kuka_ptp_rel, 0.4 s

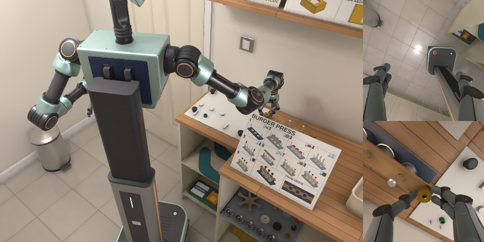R joints 6 52 67 52 -82 -121, 412 -609 113, 0 0 -100, -23 97 0, 29, tips 0 -24 146, 12 23 147, -12 23 147. L joints -39 26 138 20 -96 109, 215 282 127, 0 0 -100, 0 -100 0, 126, tips 0 75 145, 12 -74 147, -12 -74 147. Torso joints 931. Base. Camera -930 -455 1203, 73 18 -66, 22 -98 -3

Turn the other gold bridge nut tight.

R: PTP_REL {A1 0.36, A2 -0.19, A3 -0.13, A4 -0.17, A5 -0.41, A6 -40.09}
R: GRIP(8.1)
R: SET_thumb({thumb_x 0.0, thumb_y 3.6, thumb_z 0.1})
R: SET_index({index_x 0.0, index_y -8.3, index_z 0.1})
R: SET_middle({middle_x 0.0, middle_y -7.0, middle_z 0.1})
